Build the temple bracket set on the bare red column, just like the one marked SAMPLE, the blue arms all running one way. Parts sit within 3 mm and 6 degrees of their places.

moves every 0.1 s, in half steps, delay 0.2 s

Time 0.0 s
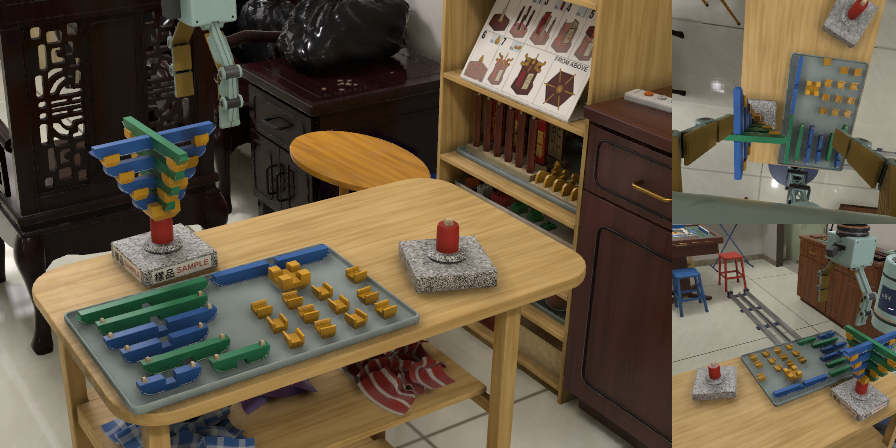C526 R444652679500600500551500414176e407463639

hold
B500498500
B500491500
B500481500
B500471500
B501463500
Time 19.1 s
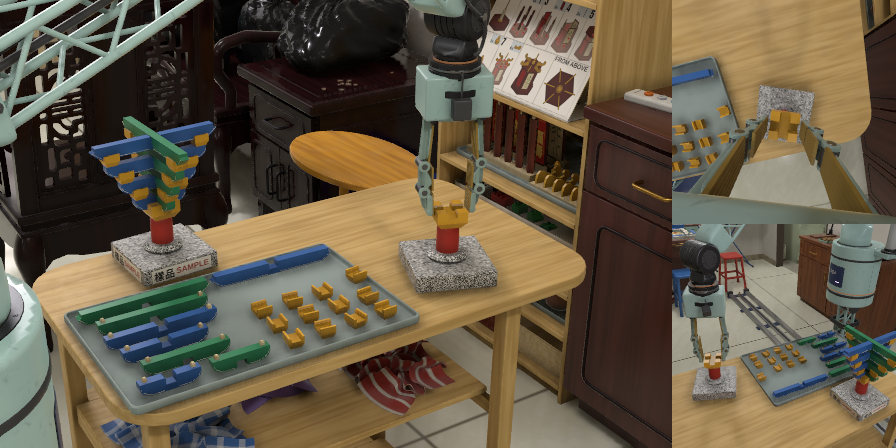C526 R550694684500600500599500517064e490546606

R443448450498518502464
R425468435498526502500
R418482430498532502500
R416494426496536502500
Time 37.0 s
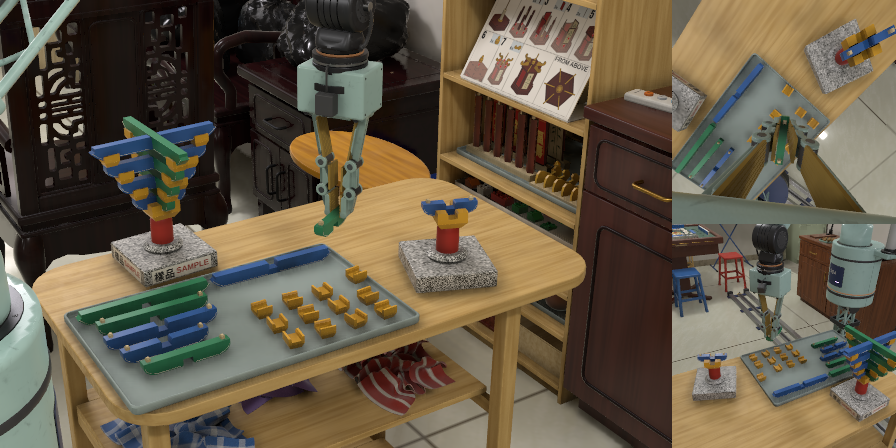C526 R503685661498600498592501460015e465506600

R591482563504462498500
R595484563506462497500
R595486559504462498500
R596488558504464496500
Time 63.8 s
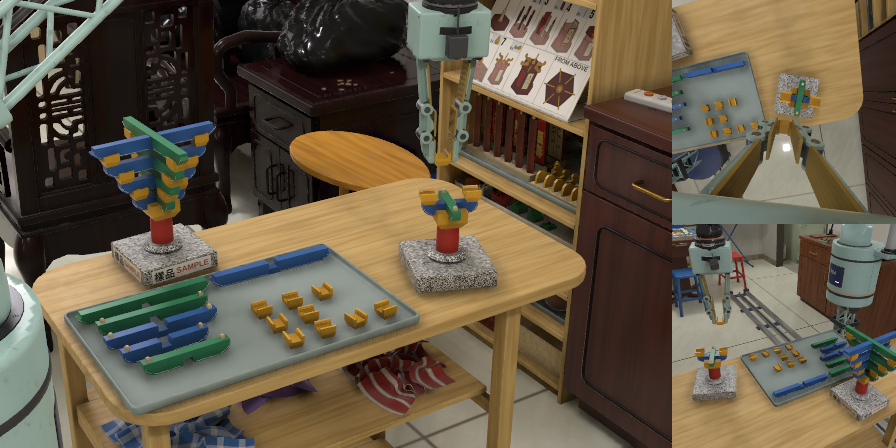C526 R548666672498600498598502518027e487521595

R509526505
R502514500
hold
hold
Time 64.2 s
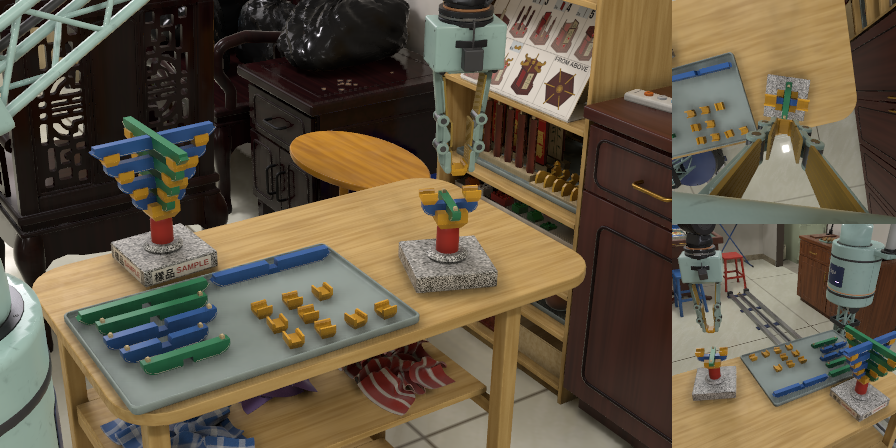C526 R552672674499600500599501516027e489526596

hold
hold
hold
hold
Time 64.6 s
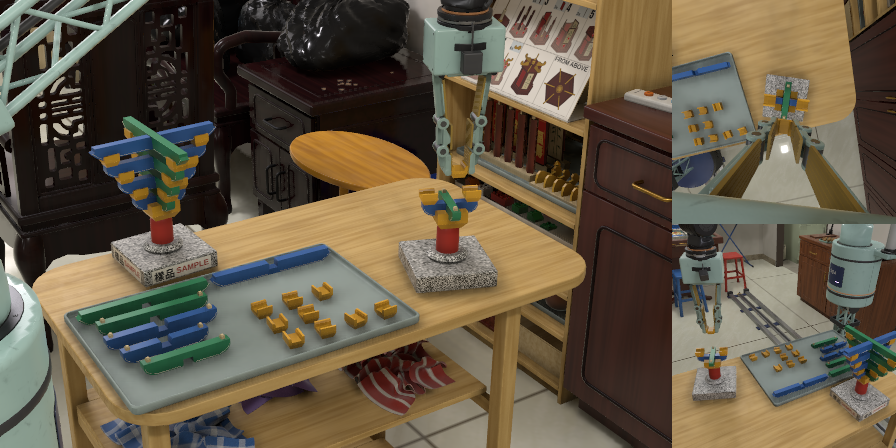C526 R552672674500600500599500516027e488525596

R500514502
R500528500
R500548500
R500556500
R500556500
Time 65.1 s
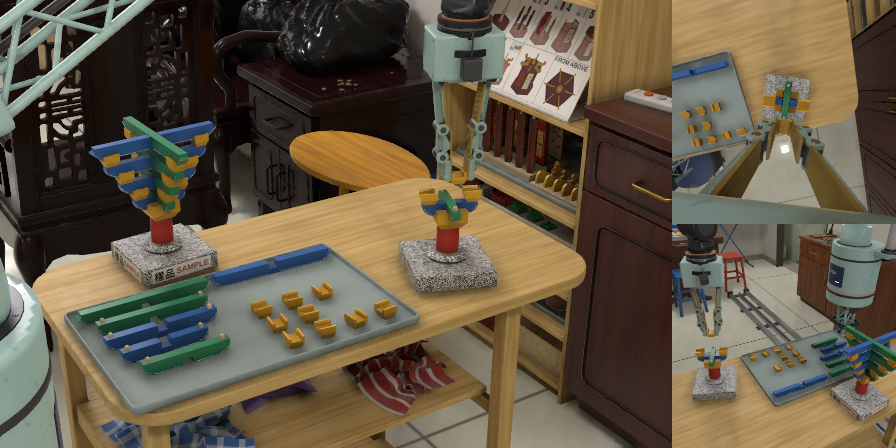C526 R552676674500600500599500516027e489527597

R500546500
R500530500
R500522502
hold
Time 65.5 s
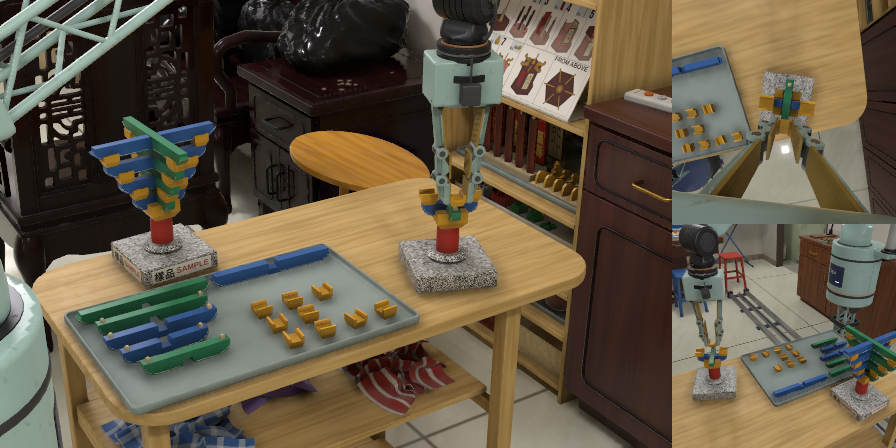C526 R552688674500600500599500516027e491535600

R500502500
R500500500
hold
R500500500500498500510
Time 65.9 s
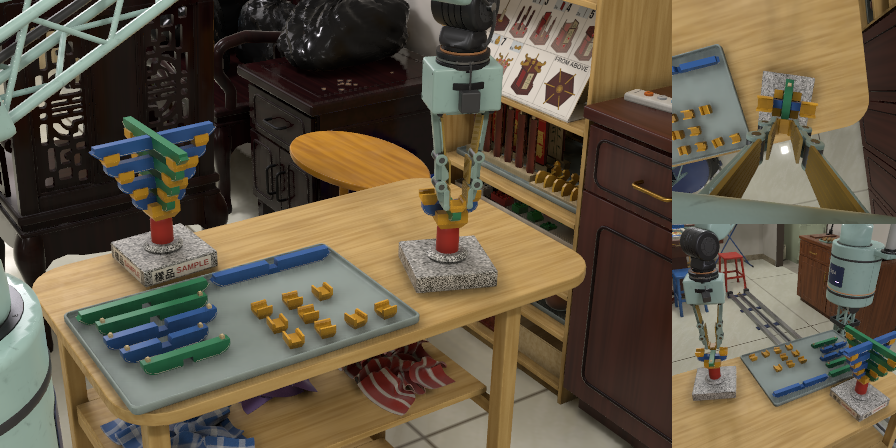C526 R552689674500600500599500516027e491536600

R500500500500498500509
R500500500500500500500
hold
R500498500
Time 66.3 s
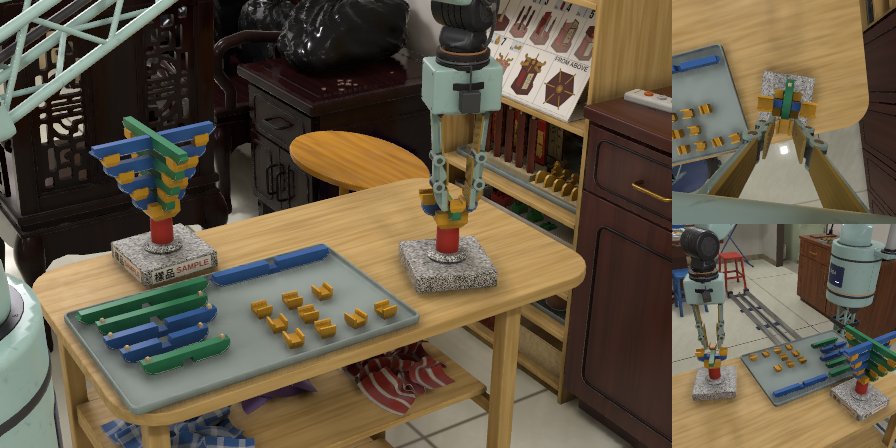C526 R552689674500600500599500517037e491536600

R500488500
R498474500
R490460497
R475454493500498500500
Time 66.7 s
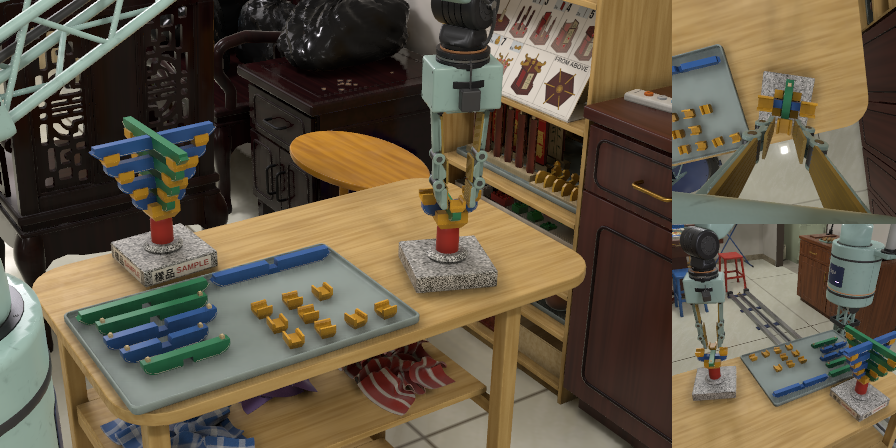C526 R552686674500600500599500517036e491534599

R446464483500494500500
R419476478500490500504
R403494472498486500500
R396506470498484502500
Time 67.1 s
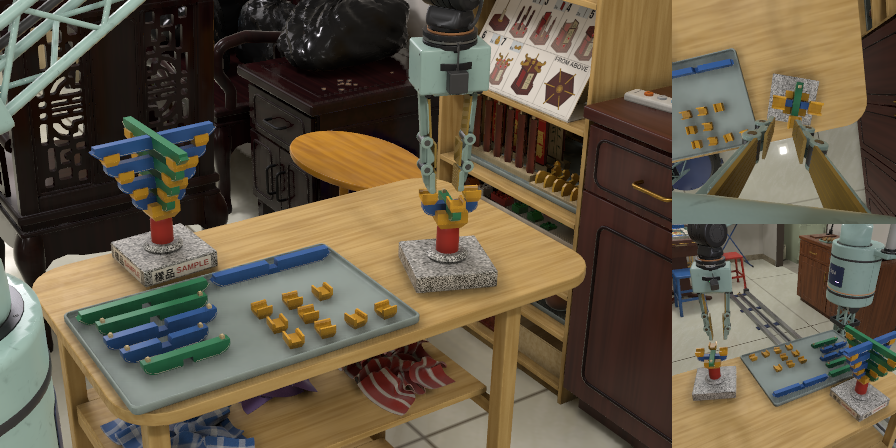C526 R541679671501600501598499521036e484521597

R398526470496484502500
R403540472496484502500
R407556475496482502500
R413564477498482502500
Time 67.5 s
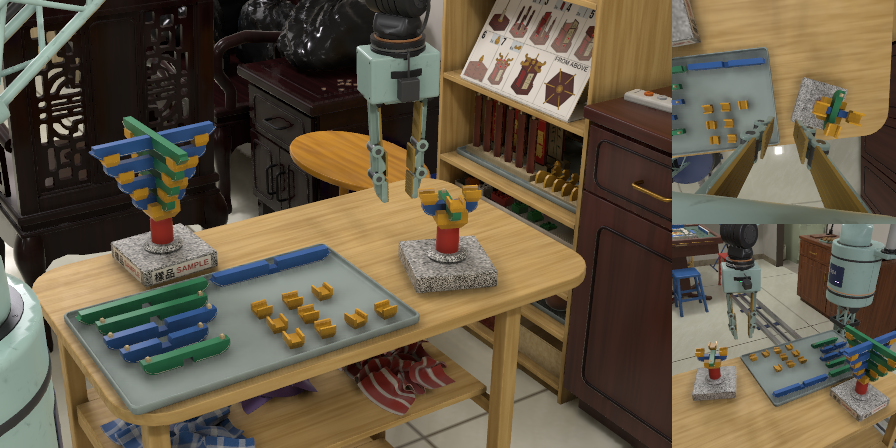C526 R520684666501600501595498532040e474512599

R419570478498484504500
R425574478498484504500
R431576479498484502500
R440574482500486502500
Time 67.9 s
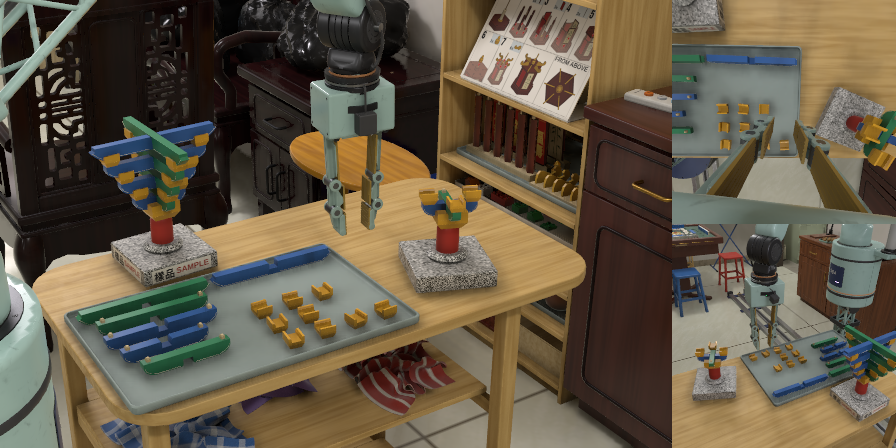C526 R503698661501600500590499544040e468515604

R457564488500492502500
R475554493
R487538495
R496524498
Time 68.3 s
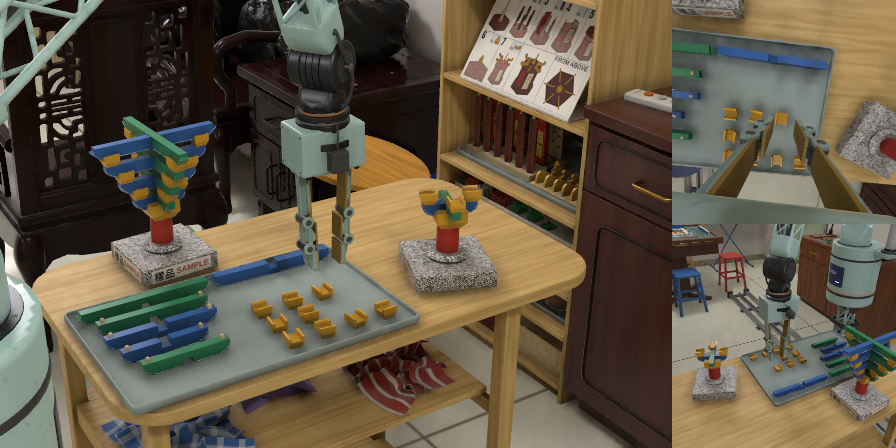C526 R493712659500600500587500549040e466523610

R500510500
hold
R500500500500498500500
hold
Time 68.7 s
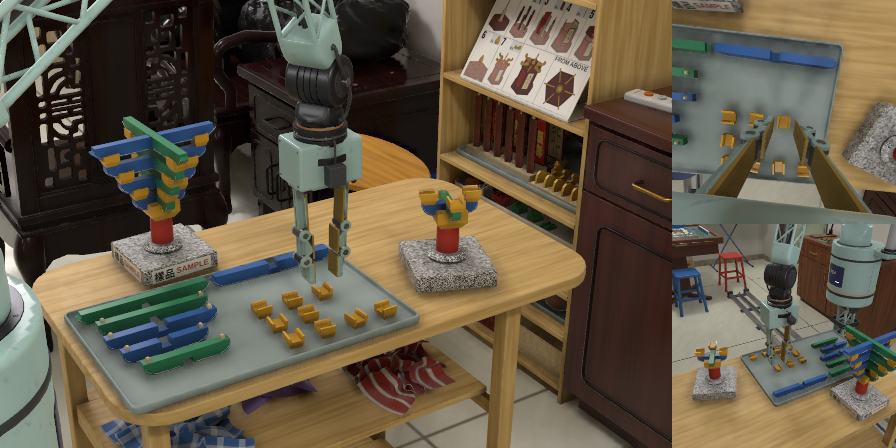C526 R493715658500600500587500549040e467526611

R500500500500500500500
hold
hold
hold
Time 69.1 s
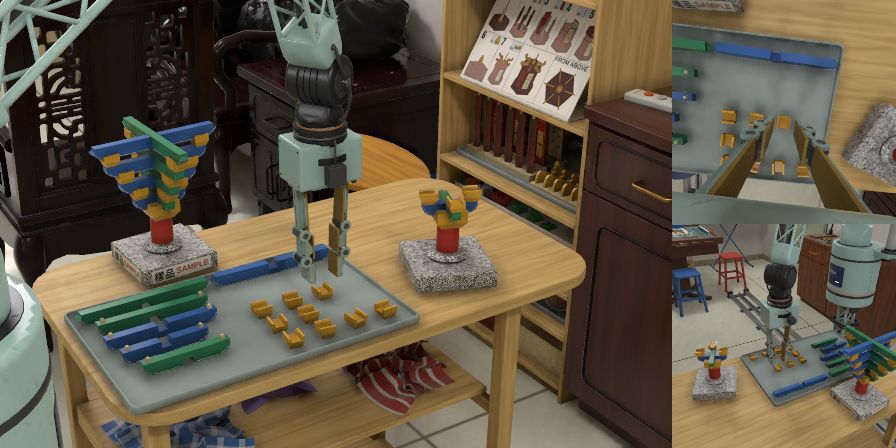C526 R493715658500600500587500550040e467526611

R500510500
R498520500
R498534500
R500538500
R500534500
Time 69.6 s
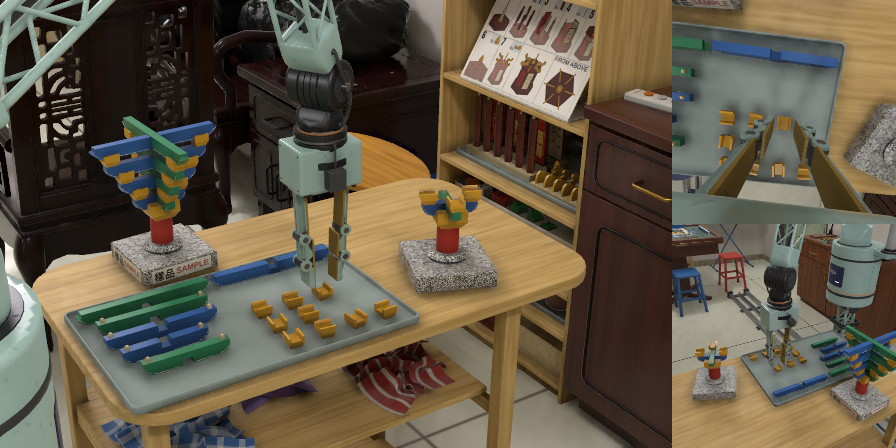C526 R493719658500600500587500550040e467529613

R500520500
R500508500
hold
hold
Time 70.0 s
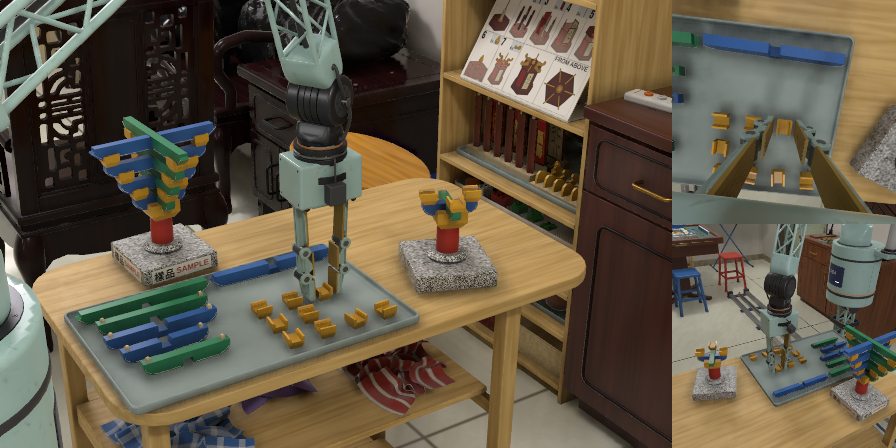C526 R493724658500600500587500550040e468533614

R500498500500500500460
R500500500
hold
hold
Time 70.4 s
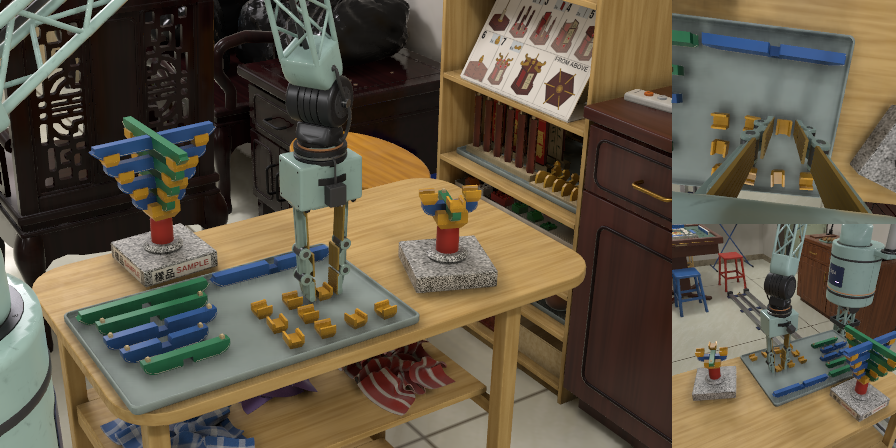C526 R493724658500600500587500550038e468533614

hold
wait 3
R500488500
R502470500
R509444505
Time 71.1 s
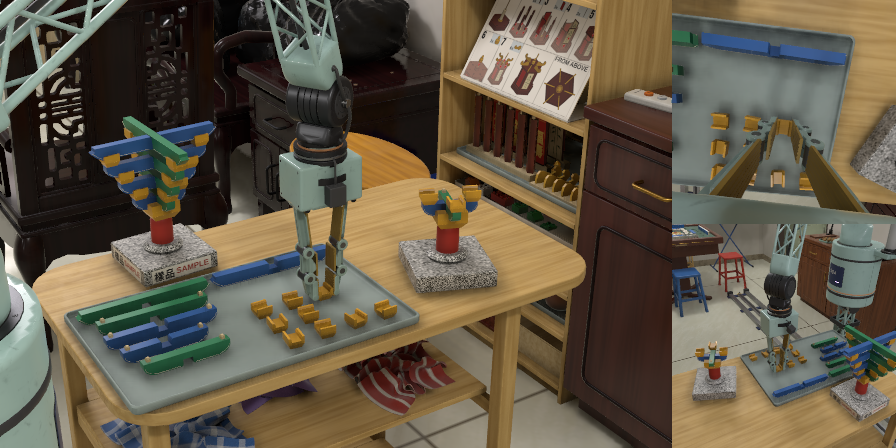C526 R493724658500600500587500550027e468532614

R520424514500502500500
R532410521498508502500
R543404528498512502500
R549404531498514500500
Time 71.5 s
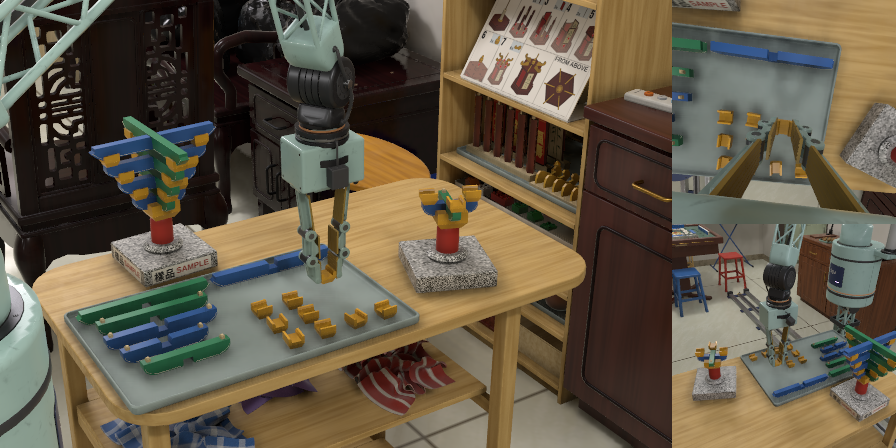C526 R495711660500600501587499549027e467522609

R552406535498514500500
R554408535498514500500
R556410536500514500500
R560414540500514500500
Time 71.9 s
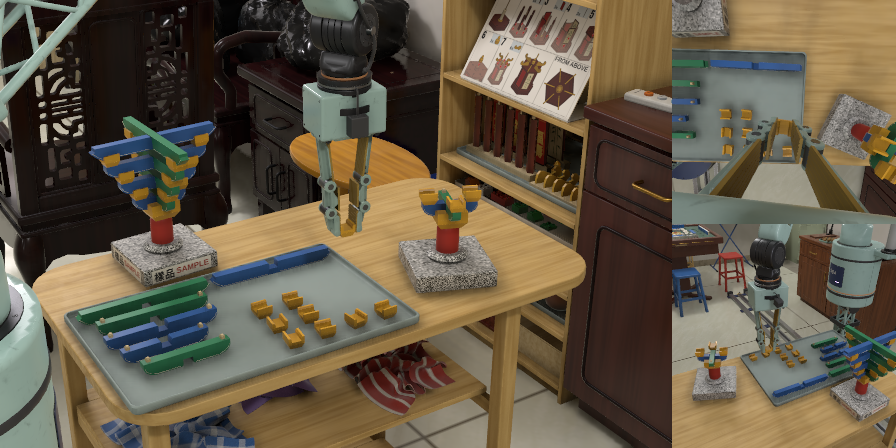C526 R506691667500600500592500540027e468513603

R565420544500514498500
R571430547500514498500
R578440550500514498500
R586458555502514500500
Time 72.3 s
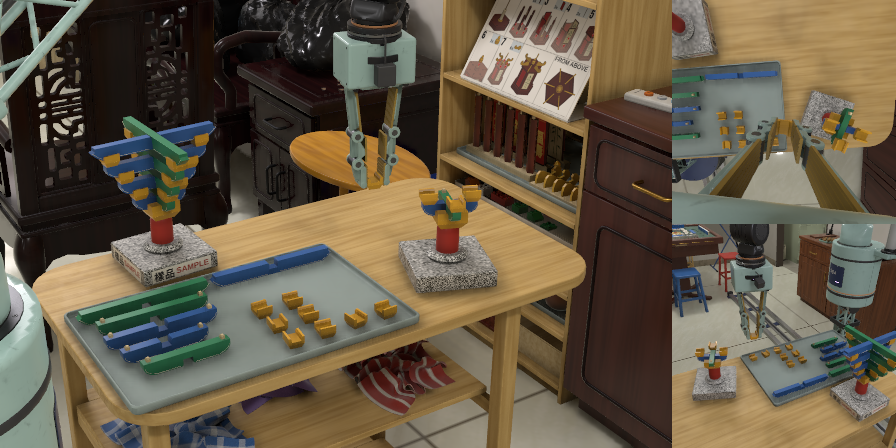C526 R518673675499600499595501530027e471512600

R593478561502514500500
R591500559502512498500
R582514556504510496500
R565528542504506496500
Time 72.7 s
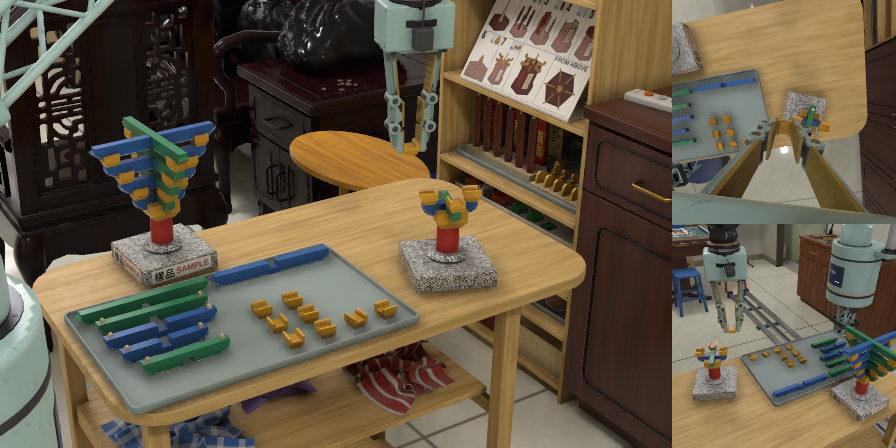C526 R534665684498600499598502522027e477521602

R545536528
R522536514504502496500
R507526505
R500512502
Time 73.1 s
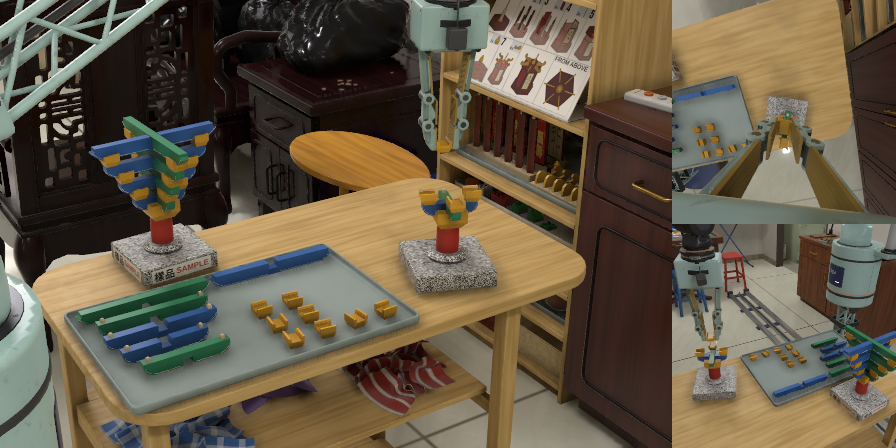C526 R548670693498600498599502517027e485541607

hold
hold
hold
hold
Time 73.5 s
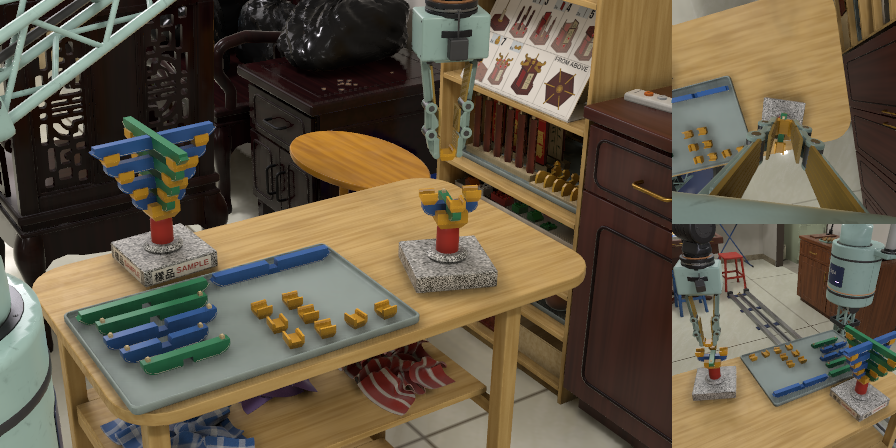C526 R549673694500600500599500516027e485540607

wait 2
R500514500
R500528500
R500548500
R500556500
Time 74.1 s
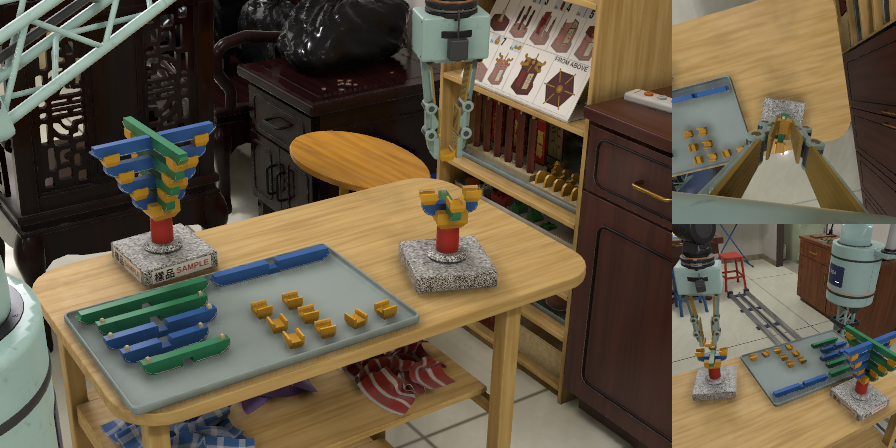C526 R548674694500600500599500516027e485542607

R500558500
R500548500
R500532500
R500520502502498500500
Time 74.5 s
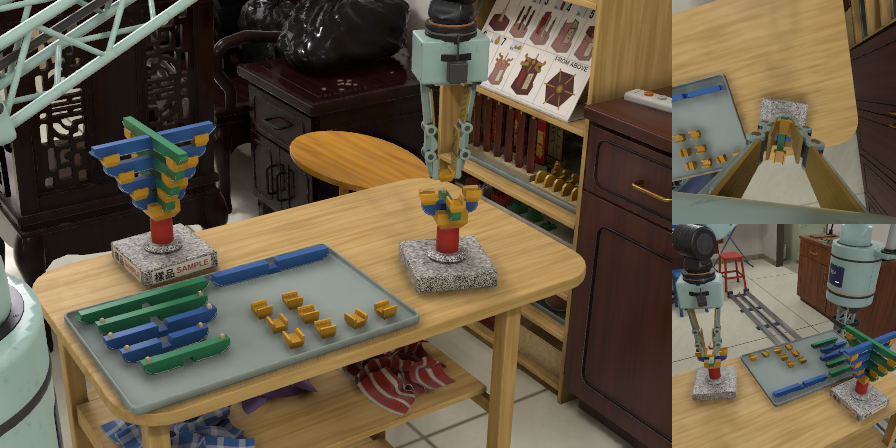C526 R549685694500600499599500516027e487549609

R498508502
hold
R500500500
hold
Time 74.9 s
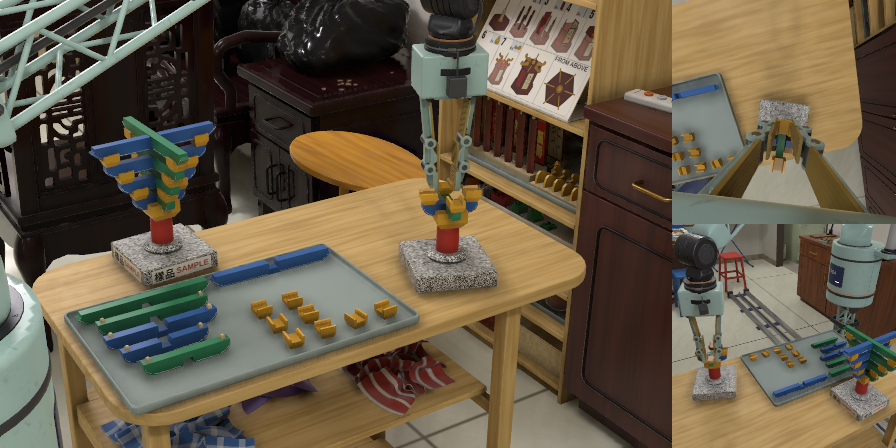C526 R548689694500600500598500517027e487550609

R500500500500500500510
R500500500500500500508
hold
hold
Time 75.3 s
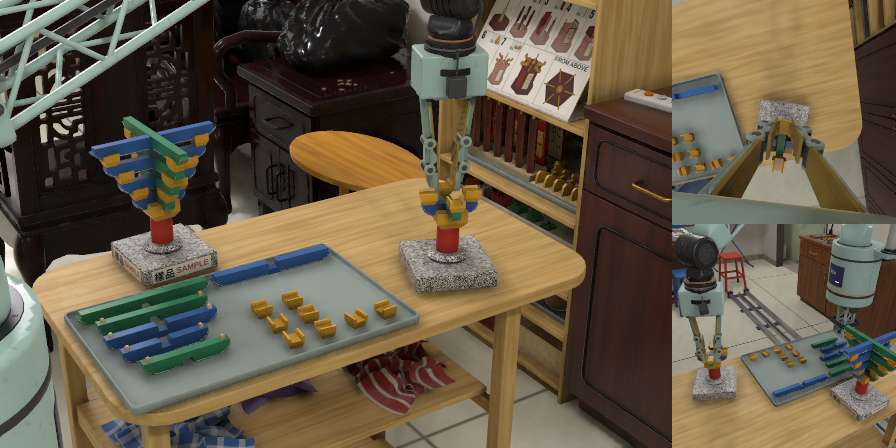C526 R548689694500600500598500517029e487550609

R500498500
R500488500
R498474498
R491454493500502500500
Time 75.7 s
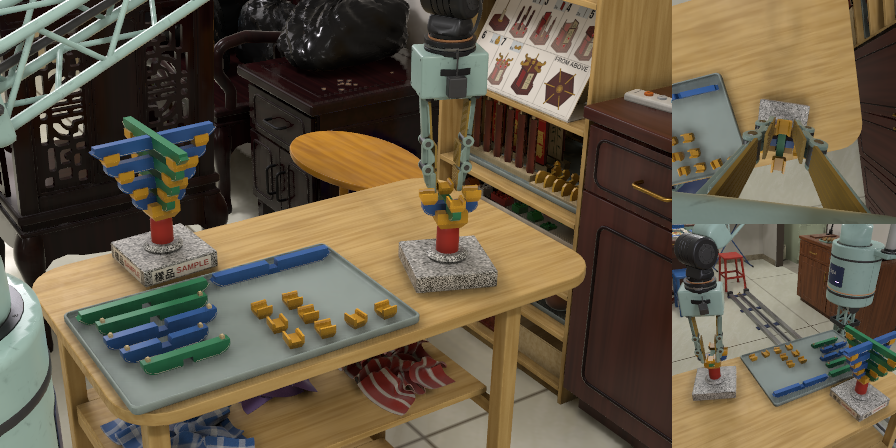C526 R549688694500600500598500517035e487550609

R480444486500504500500
R455454468500510500500
R429474453498516500492
R413496441498526500500
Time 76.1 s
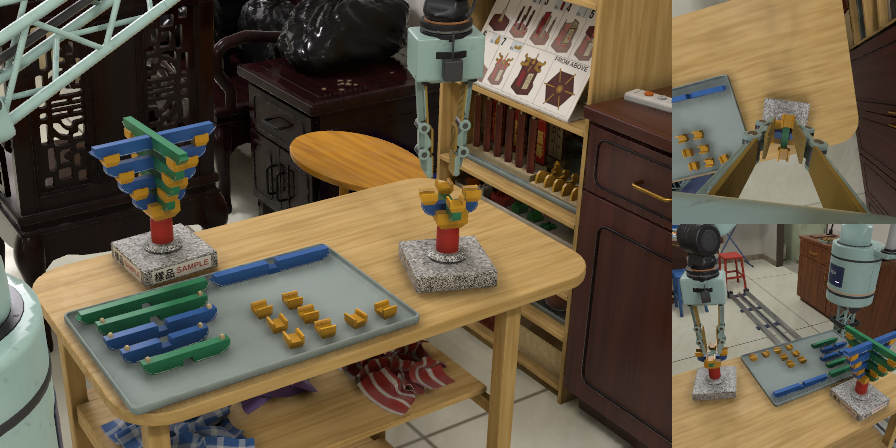C526 R544679691500600501599499514035e484536606

R409508437498534502500
R409518435498536504500
R409522437496538504500
R409526437496538502500
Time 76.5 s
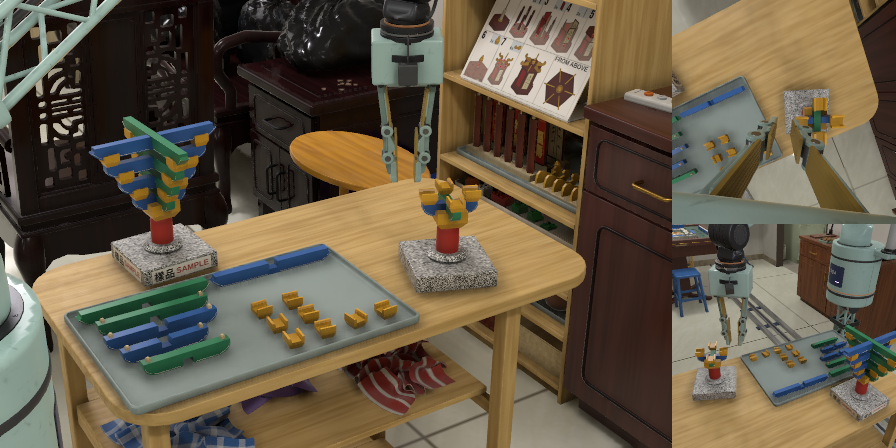C526 R525680678501600502600499492028e475518602

R409528439496538502500
R409528439496538504500
R411526439496538504500
R411526437496536504500
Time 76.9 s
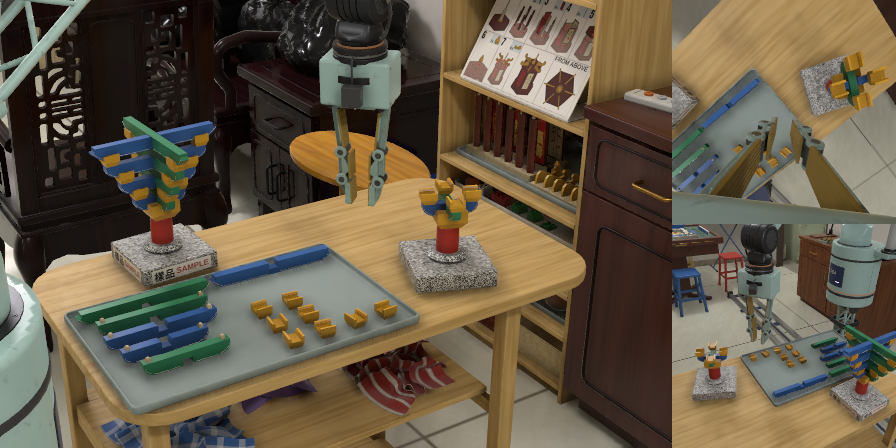C526 R508685667502600502595499468027e468510601

R409526437496536504500
R409528437496538502500
R409528439496538502500
R409526439496536502500
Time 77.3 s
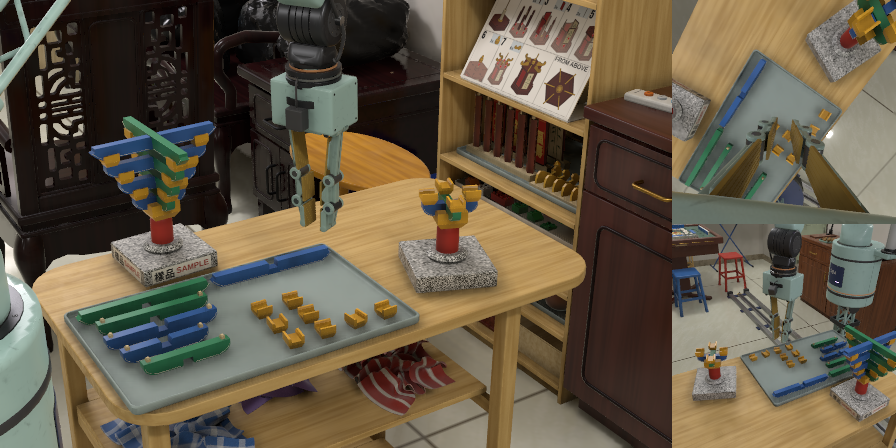C526 R487691653501600501580500440027e459503601

R411528439496536504500
R409528437498538504500
R409526437498536504500
R411526437498528502500
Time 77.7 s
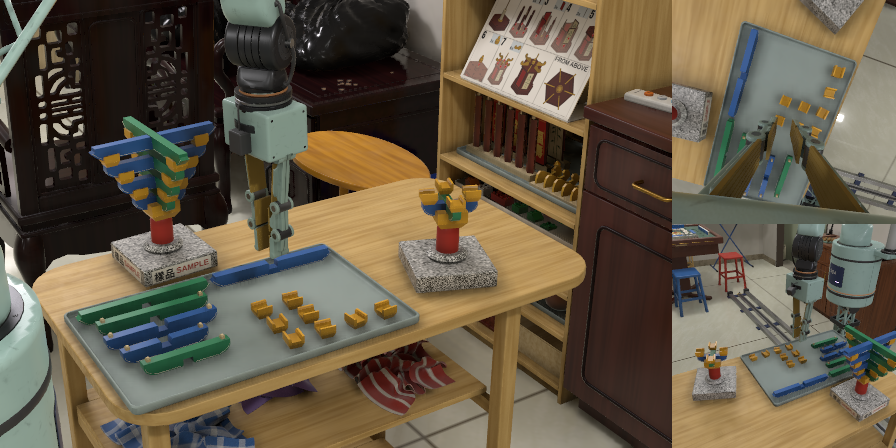C526 R467697640501600501561500420027e450501604

R411528439496518502500
R411530437
R411530439498498502500
R418534442498492502500
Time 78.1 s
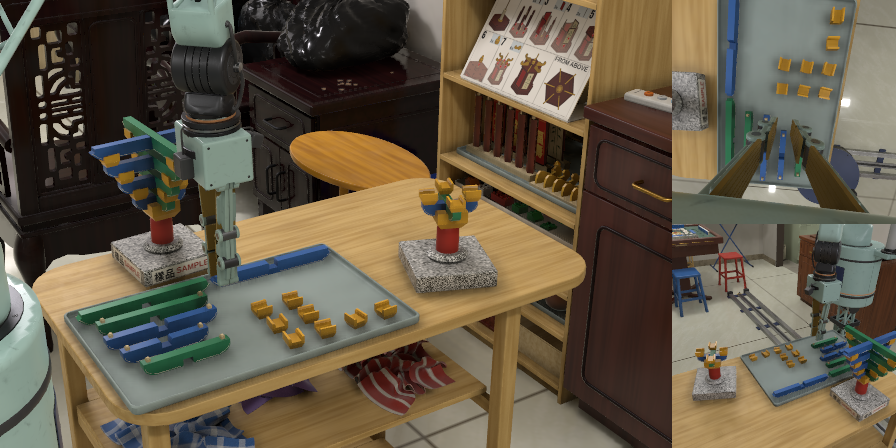C526 R450702629501600501548500412027e443501607

R426536447496490500500
R442540460496492500500
R459538472498494502500
R481532488
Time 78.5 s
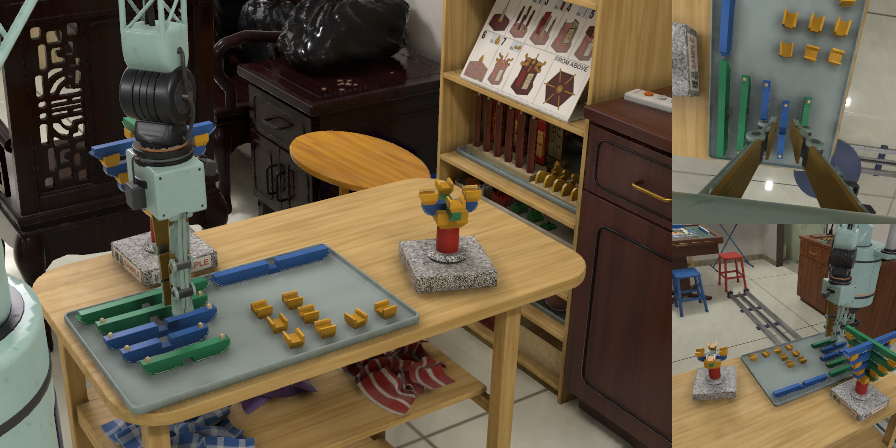C526 R432710616501600500553500415027e431507615

R494524497
R498512500
hold
hold
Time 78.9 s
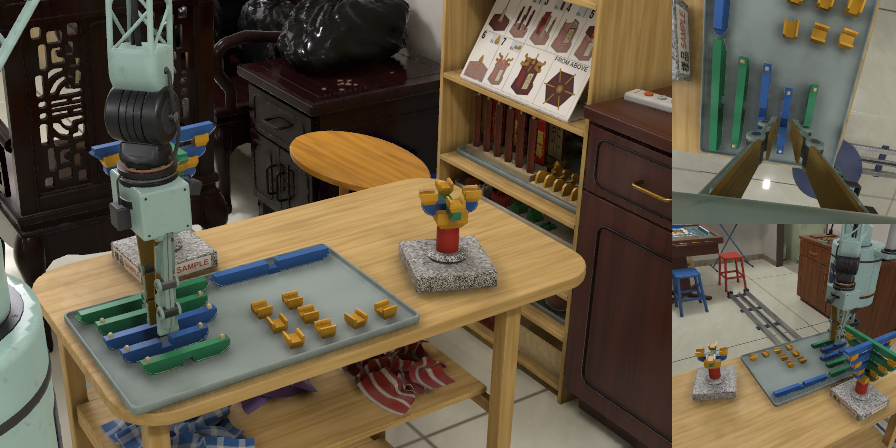C526 R430715615500600500554500416027e430513619

hold
hold
hold
hold
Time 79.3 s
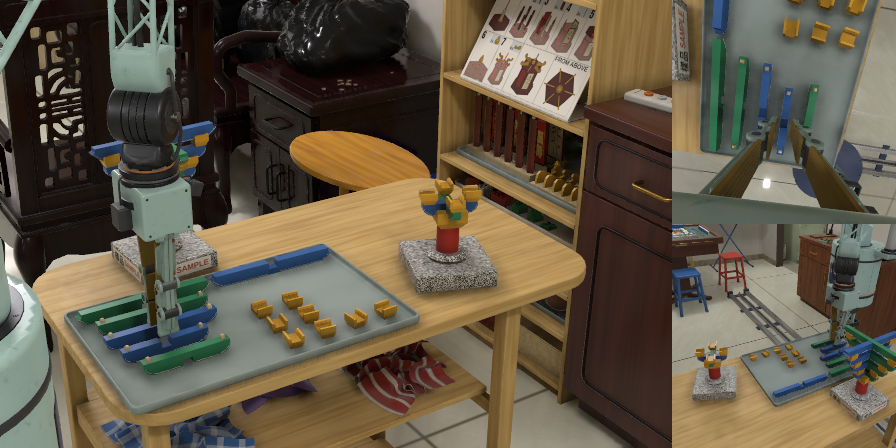C526 R430715615500600500554500416028e431513618

R502510500
R502518500
R502530500
R500532500
R500528500
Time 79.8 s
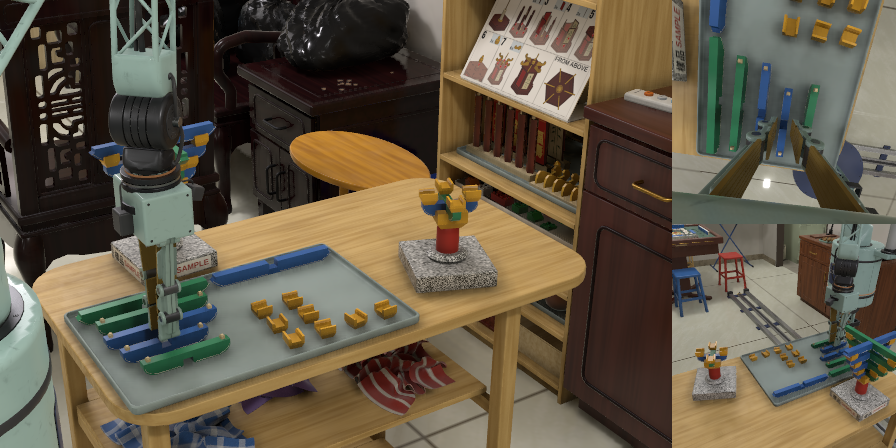C526 R430718615500600500554500416027e431514619

R500518500
hold
hold
hold
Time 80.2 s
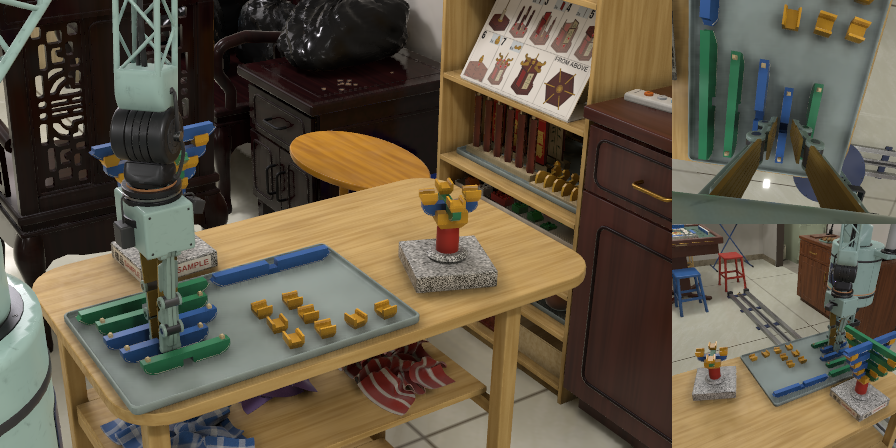C526 R430723615500600500554500416027e432521623

R500500500500500500472
hold
hold
hold
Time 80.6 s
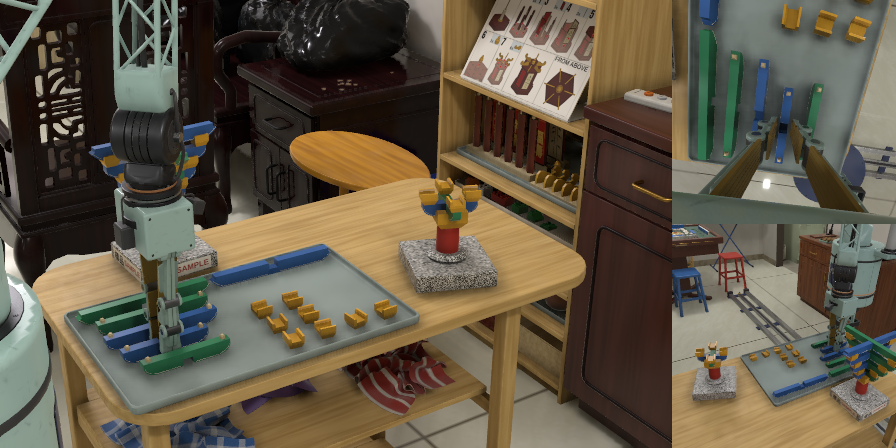C526 R430723615500600500554500416024e432521623

hold
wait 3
R500488500
R502472502
R511446507500502500500
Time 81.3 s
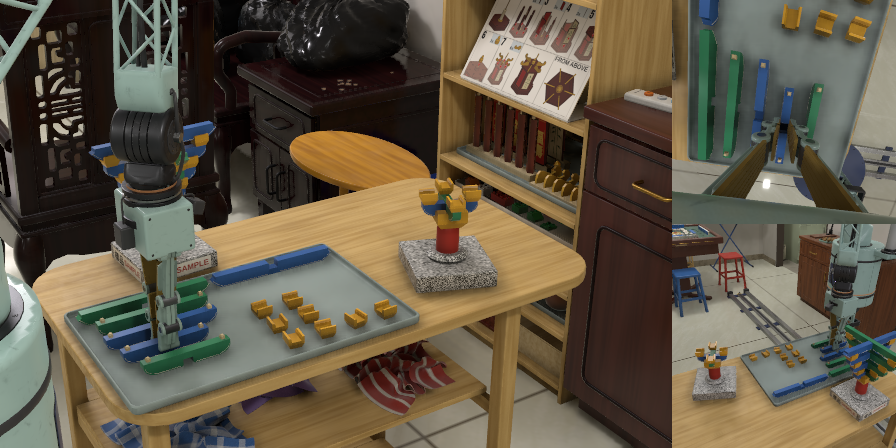C526 R430723615500600500554500416015e432520622

R524428514500504500500
R545422528498506500500
R566428539498510500500
R579438548498512500500
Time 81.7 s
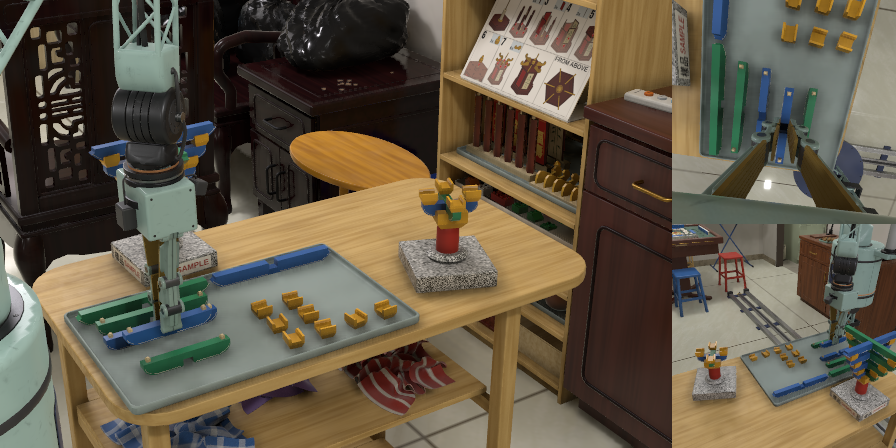C526 R432713616500600501553501415015e433510617

R584446550500512500500
R588452551500512500500
R590456553502510498500
R590456553502510498500
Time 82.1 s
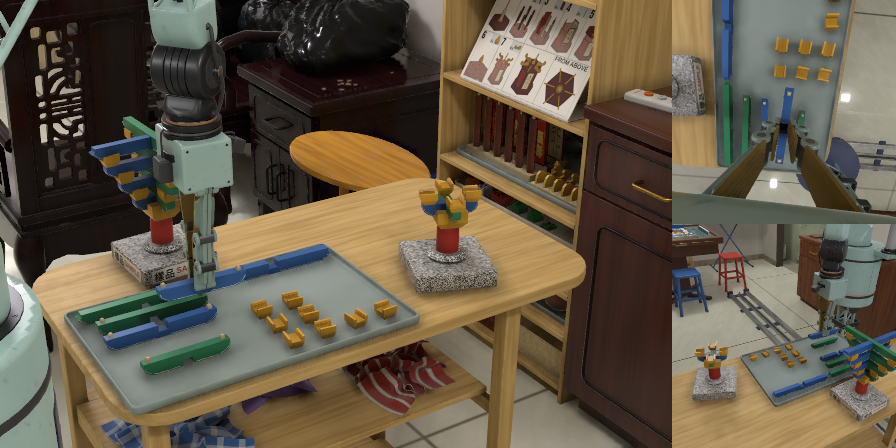C526 R450698626499600499545500411015e443497604

R590458553502508496500
R592458553502508498500
R590458553502508498500
R590460553502510498500
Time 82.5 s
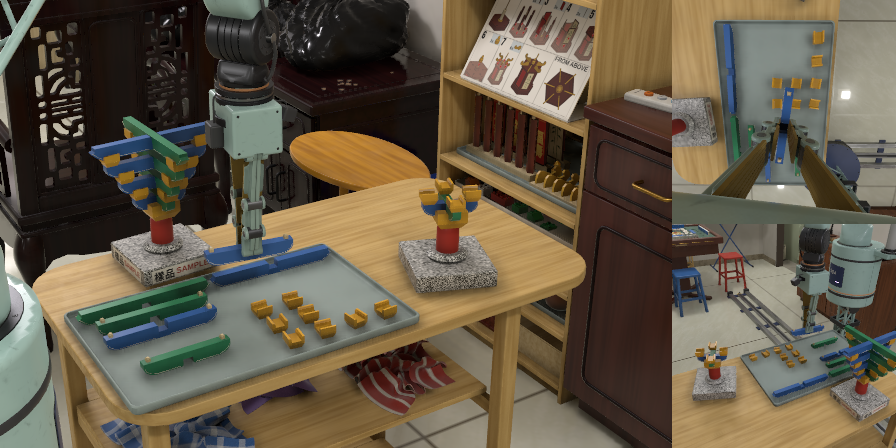C526 R469688637499600499539500408015e452494597

R590462553502510496500
R590464553502508496500
R590464555502508496500
R592468555502508498500
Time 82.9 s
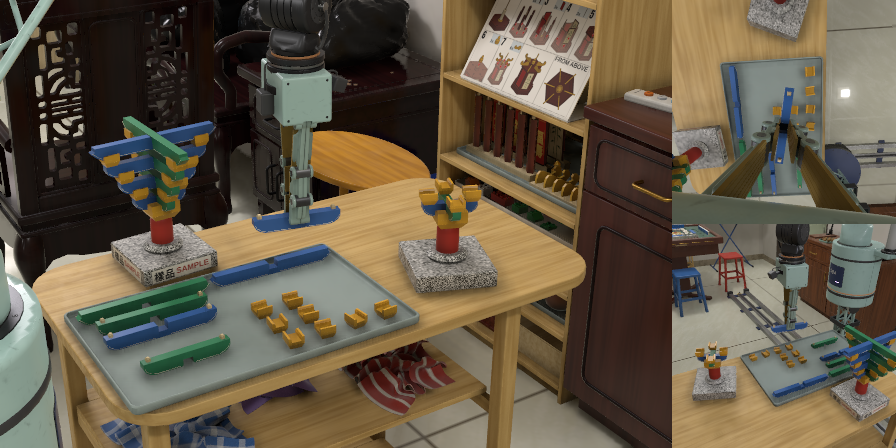C526 R488680648499600499533500406015e459495594

R594472555502508498500
R594478557502508498500
R594480557502508496500
R594486557504508496500
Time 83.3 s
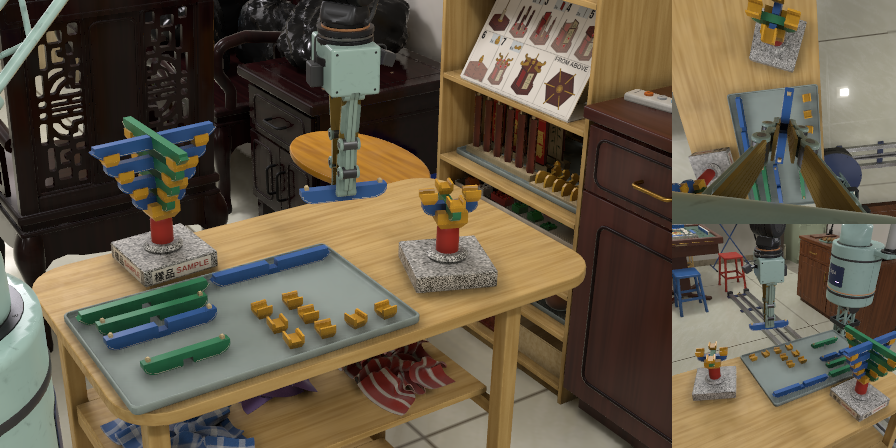C526 R508673659498600499527499404015e468501594

R594492557504510496500
R595498559504510498500
R595504559504508498500
R592512555504506496500
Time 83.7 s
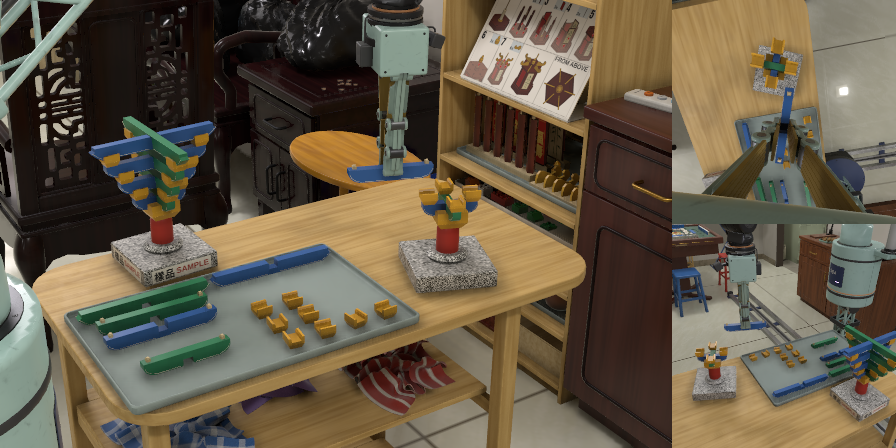C526 R528670671499600498521499402015e477513597

R584518552504504496500
R564526540
R543534528
R520532514
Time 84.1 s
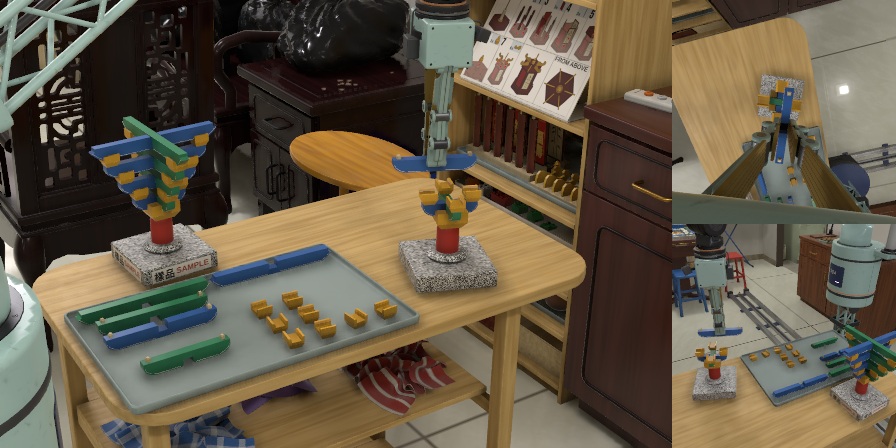C526 R546671681498600498517498401015e486531601

R505526508
R498512502
hold
hold
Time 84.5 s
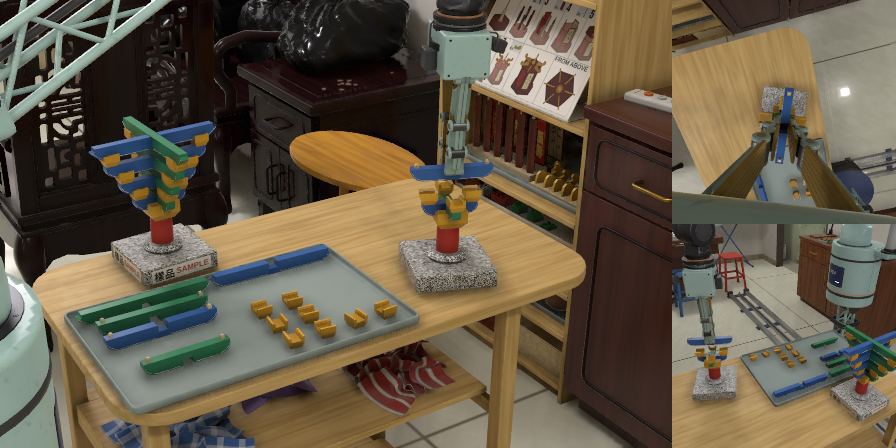C526 R550677684500600499517499401015e488535603

hold
R500502500
hold
hold
